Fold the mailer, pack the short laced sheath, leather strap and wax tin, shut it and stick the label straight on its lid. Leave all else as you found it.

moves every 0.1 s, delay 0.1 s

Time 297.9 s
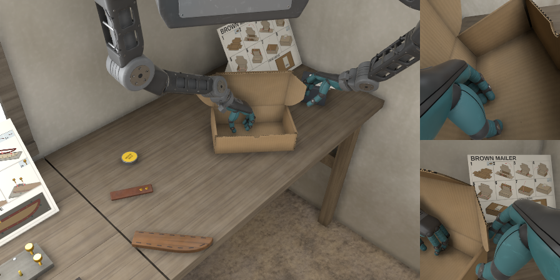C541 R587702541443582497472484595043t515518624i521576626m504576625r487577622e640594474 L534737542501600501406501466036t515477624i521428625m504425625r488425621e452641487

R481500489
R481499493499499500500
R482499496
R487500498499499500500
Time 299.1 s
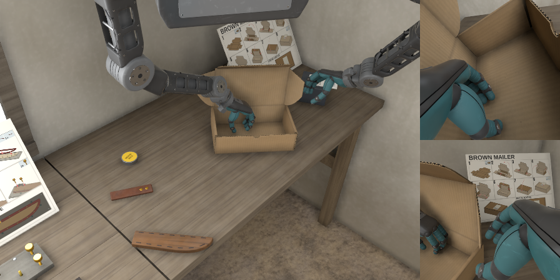C541 R593699543443582494471487595043t515518624i521576625m504576625r487577622e643591477 L534737542501600501406501466035t515477624i521428625m504425625r488425621e452641487

R512497503
hold
hold
R500500499 L496505497
R506500496 L498498498500500500500
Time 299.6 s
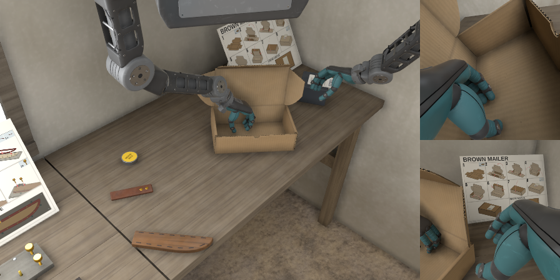C541 R598698544443582494471487595043t515518624i521576625m504576625r487577622e645588479 L534737542501600501406501466036t515477624i521428625m504425625r488425621e452641487

R511500493 L499489497
R514501491 L500478483
R514501491e498498493 L497471467501500500500t500503500i500498500m500499501r500499500e484499458
R508501485500499499500e495500487 L489468462e478496454
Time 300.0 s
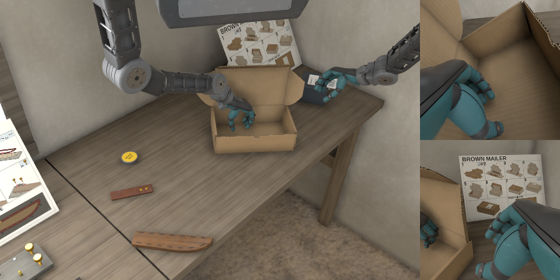C541 R602698542443582494471487595043t515518624i521576625m504576625r487577622e645587478 L534732539501600501406501466039t515480624i521426625m504425625r488424621e449641482

R501502480501497498500e484507470 L481466468e473494460
R493503474503495496500e471516454 L473464478
R487504468503493495500e462517449 L467464483499499499500
R481504472502492494500e463514458 L461469491498495497500
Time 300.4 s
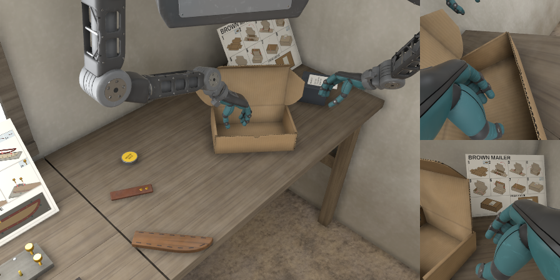C541 R603698534446584493467486593043t515518624i521576625m504576625r487577622e638590466 L527717525501600502406501466043t515482624i521424625m504424626r488424621e437639465

R476503481503492494500e469511469 L456476500497489494500
R471502487503492494500e475508478 L451483508496484491500
R467501491503492494500e480505483 L448488512494480488500
R464500494503492494500e483504487 L447490515494478487500
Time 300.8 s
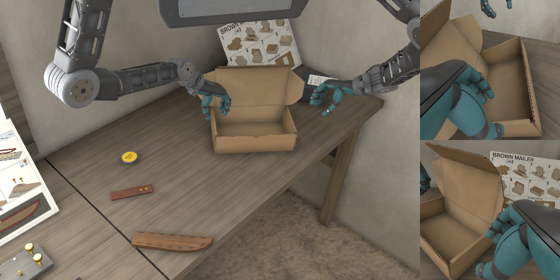C541 R594700524455589491455486588043t515518624i521576625m504576625r487577622e624594451 L508706524510600498413507452043t515482624i521424625m504424626r488424621e420632456

R464501494503491494500e486504490 L449492516494478487500
R460503496504490493500e494503497 L457495518494478487500
R456505501505488491500e504504506 L465498523494478487500
R453506504506486489500e509509514 L474501527494479488500
